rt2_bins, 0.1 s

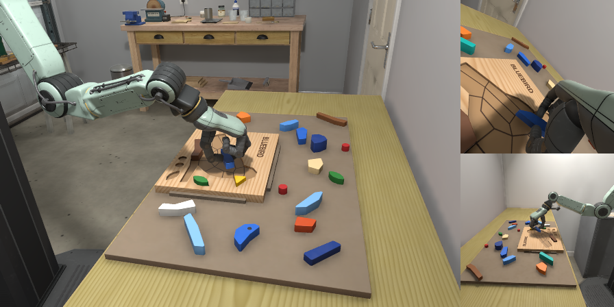R 680 -143 58, 4 1 -100, 96 28 4, 8, tips 23 36 128, 24 73 131, 8 54 75, -14 51 67. Base. Camera 747 -948 509, -7 88 -47, 100 6 -4

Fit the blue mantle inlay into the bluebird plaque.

0 132 137 127 129 128 123 255 128 128 128 128 128 128 128 128 128 128 128 128 128 128 128
